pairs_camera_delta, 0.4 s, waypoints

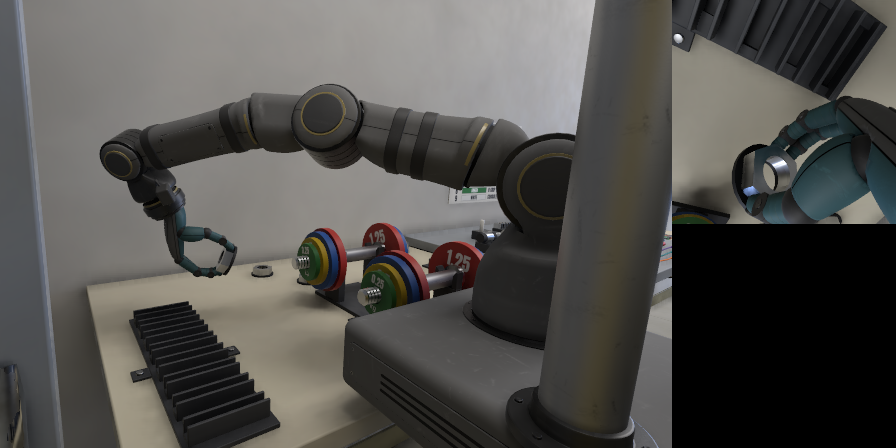R -198 59 674, 84 36 41, -48 84 24, 36, tips 13 14 105, 20 63 105, 6 63 105. Base. Camera 301, 4 -98 -18

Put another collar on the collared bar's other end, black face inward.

position x=+79 y=+13 z=+33 rotation rx=-0.6 ry=-10.1 rz=-27.1 grip=-15 thumb thumb_x=+1 thumb_y=+16 thumb_z=-3 index index_x=-1 index_y=-9 index_z=-2 middle middle_x=+0 middle_y=-9 middle_z=-2 | base forward=+0 left=+0 turn_left=+0.0
